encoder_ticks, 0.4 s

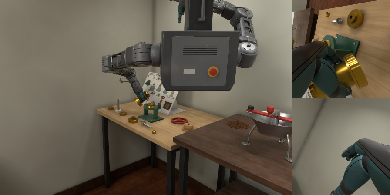R joints 125 16 -74 93 57 -102 80, 517 15 694, 52 1 -85, 84 -19 51, 96, tips 15 -12 123, 21 106 124, 4 106 125, -13 107 122. L joints 73 45 -88 63 -61 85 17, 575 282 116, 33 -40 -85, 93 30 22, 50, tips 15 -16 125, 21 -81 125, 4 -80 126, -13 -80 122. Torso joints 406. Base. Camera -1128 221 564, 97 1 -25, 1 -100 0
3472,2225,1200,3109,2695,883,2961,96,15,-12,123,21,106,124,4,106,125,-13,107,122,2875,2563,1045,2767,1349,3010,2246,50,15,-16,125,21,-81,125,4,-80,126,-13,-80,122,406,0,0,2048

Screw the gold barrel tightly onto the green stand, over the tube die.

3471,2226,1199,3111,2694,883,2963,96,15,-12,123,21,106,124,4,106,125,-13,107,122,2826,2739,1104,3008,1434,2836,2283,35,17,-58,110,20,-55,120,4,-65,122,-13,-73,121,407,0,0,2048
